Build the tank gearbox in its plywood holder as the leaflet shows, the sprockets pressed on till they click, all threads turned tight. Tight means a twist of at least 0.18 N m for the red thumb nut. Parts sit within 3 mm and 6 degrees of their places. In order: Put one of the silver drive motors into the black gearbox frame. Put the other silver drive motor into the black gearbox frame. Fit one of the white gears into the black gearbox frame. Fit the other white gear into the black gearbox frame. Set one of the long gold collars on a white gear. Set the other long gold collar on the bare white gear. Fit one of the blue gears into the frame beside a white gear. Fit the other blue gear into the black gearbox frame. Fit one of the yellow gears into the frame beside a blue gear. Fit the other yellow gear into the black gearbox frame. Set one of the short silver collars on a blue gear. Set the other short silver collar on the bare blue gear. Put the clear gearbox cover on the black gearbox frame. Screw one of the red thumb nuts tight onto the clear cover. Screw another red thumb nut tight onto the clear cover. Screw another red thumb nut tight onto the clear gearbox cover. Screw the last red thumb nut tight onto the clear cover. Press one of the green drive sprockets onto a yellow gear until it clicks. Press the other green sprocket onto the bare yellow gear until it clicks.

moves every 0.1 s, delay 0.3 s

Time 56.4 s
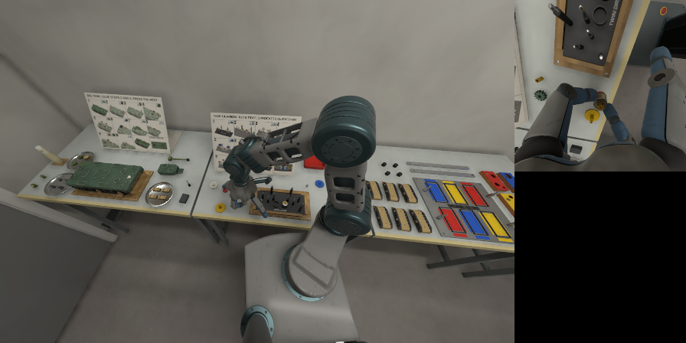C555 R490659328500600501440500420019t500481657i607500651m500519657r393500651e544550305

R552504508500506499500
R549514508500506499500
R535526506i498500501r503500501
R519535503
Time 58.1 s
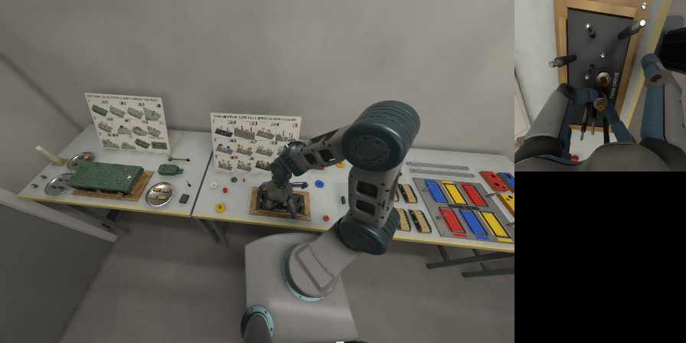C555 R522676333500600500431500428019t500481657i597500656m500519657r403500656e553552305

hold
R499500499
hold
hold
hold
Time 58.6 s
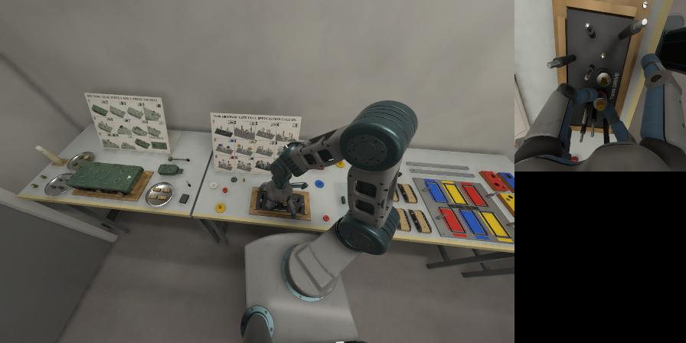C555 R522677333500600500431500428019t500481657i597500656m500519657r403500656e553552305

hold
R500501500
hold
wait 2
R501499501
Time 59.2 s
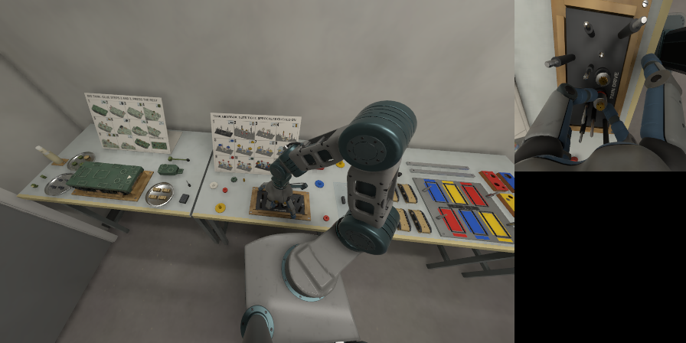C555 R522677333500600500431500428019t500481657i597500656m500519657r403500656e553552306

R501499502
hold
R500500499
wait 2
Rt500507497m500487493
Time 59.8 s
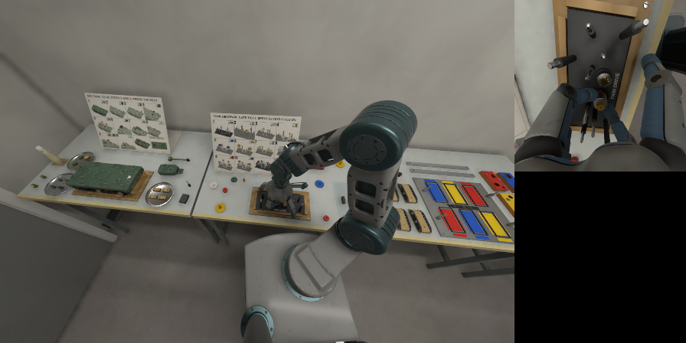C555 R522677333500600500431500428019t500481657i597500656m500519657r403500656e553552306

R499500500
hold
hold
R500501500
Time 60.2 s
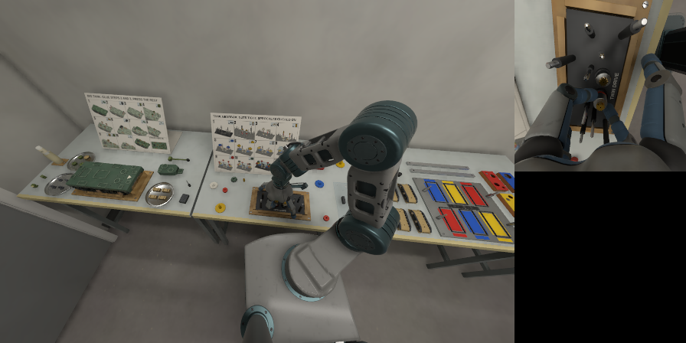C555 R522677333500600500431500428019t500481657i597500656m500519657r403500656e553552305

hold
R500501500
hold
hold
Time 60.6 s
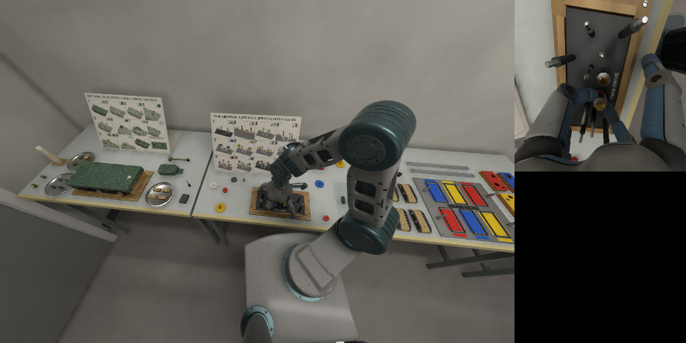C555 R522677333500600500431500428019t500481657i597500656m500519657r403500656e553553306

hold
R500501500
R500504500
R500505500
R500506500
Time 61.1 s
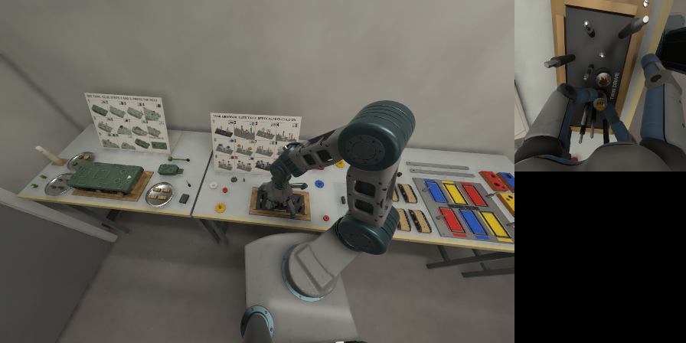C555 R522677333500600500431500428019t500481657i597500656m500519657r403500656e552553306

R500504500
R500502500
hold
hold
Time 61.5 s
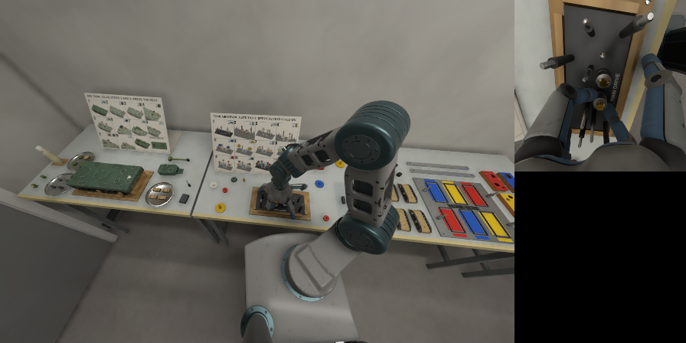C555 R522679333500600500431500427019t500481657i597500656m500519657r403500656e551554307

Rt500504498m500494497
Rt500500501m500500501
R500500500t500498500m500502500
Rt500497500m500503500
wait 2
Ri511500494m500501500r489500494
Rt500499500i515500492m500501500r482500490
Ri515500491
Ri514500490m500501500r486500491
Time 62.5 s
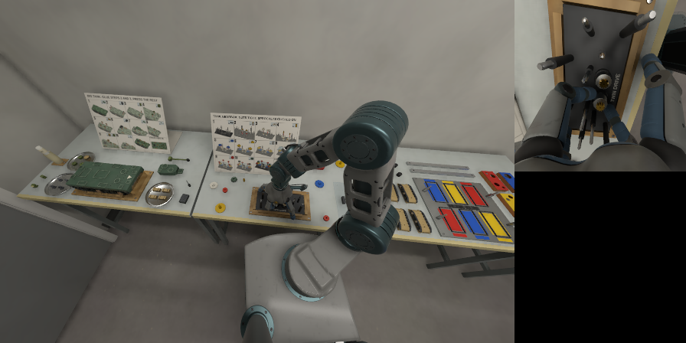C555 R522680333500600500431500428026t500477657i597500656m500522657r403500656e551554307

Ri513500490r488500491
Ri509500493
Rr494500495
R500499500i504500497r497500497
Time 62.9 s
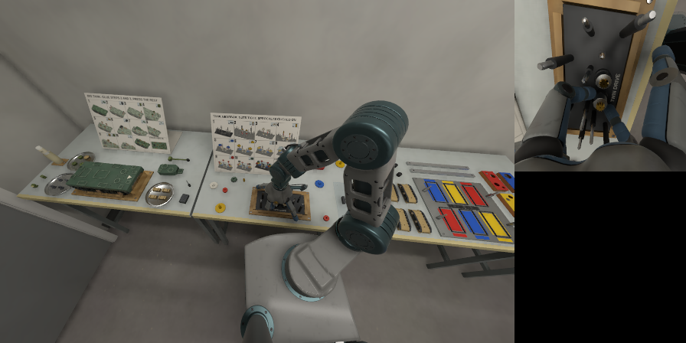C555 R522680333500600500431500428027t500477657i615500645m500523657r384500645e551554307

R500492500
R500482500
R500469500i501500499
R498460501
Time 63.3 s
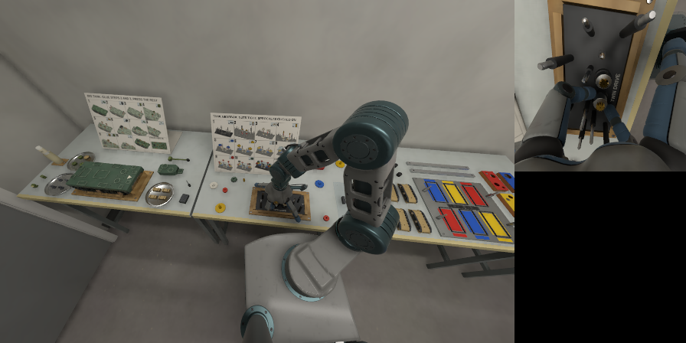C555 R522679333500600500431500428028t500477657i623500639m500523657r377500639e552553306

R488458504500501500500
R476462509500502500500
R462478514500503499500
R453495517499504499500
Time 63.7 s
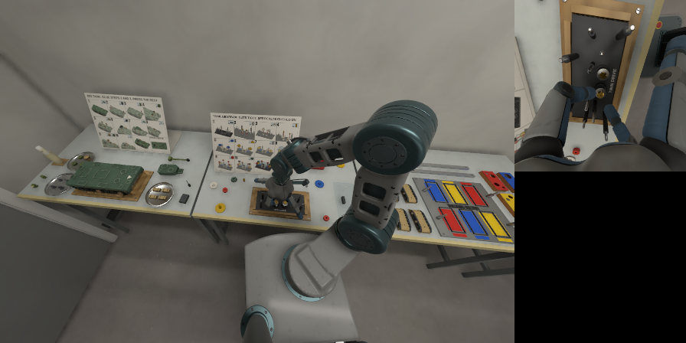C555 R521665333500600500431500428028t500477657i624500638m500523657r376500639e560548299

R448507519499505500500
R448510519500505500500
R449510518501505500500
R448510519501505501500e461518521
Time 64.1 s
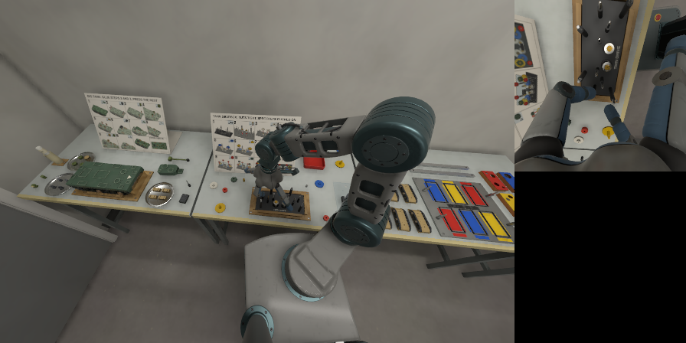C555 R505658339500600500428500431028t500477657i624500638m500523657r376500638e549550307

R448510519501505501500
R449510518500505501500
R448510519500505501500
R449510519501505501500
